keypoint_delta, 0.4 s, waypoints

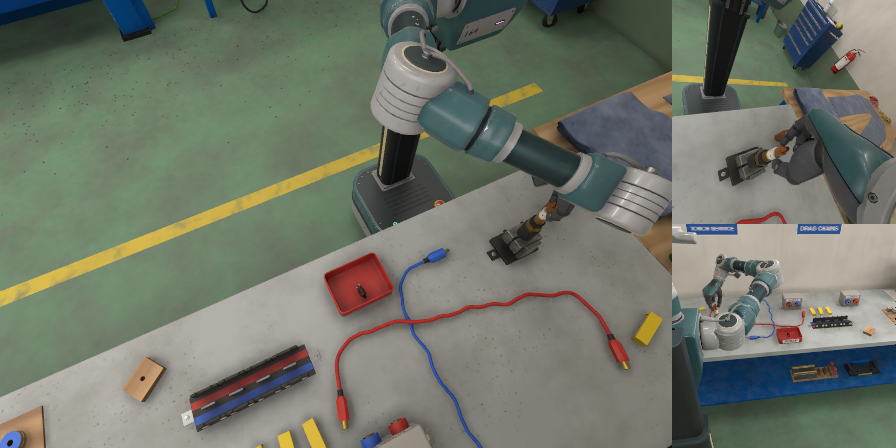R 396 604 338, 0 100 0, 40 0 92, 12, tips 15 28 124, 15 67 125, 6 43 70, -10 41 62, -22 40 56. Base. Camera 1608, -3 89 46, 100 3 0

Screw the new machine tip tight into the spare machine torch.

R498499502527501506474501495t500500500i500500500m500500502r500500503l500500501 B500500500
